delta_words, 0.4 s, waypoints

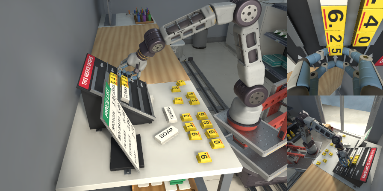R -111 494 949, -58 77 28, -81 -58 -9, 30, tips 19 -22 146, 18 24 146, -18 8 142, -18 -7 141. Base. Camera 629, -2 55 84, 100 4 0

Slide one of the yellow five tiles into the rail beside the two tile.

R right 1 near 3 tipaway 0 open 3t500499500i500501500m500502500r500498500 B500500500
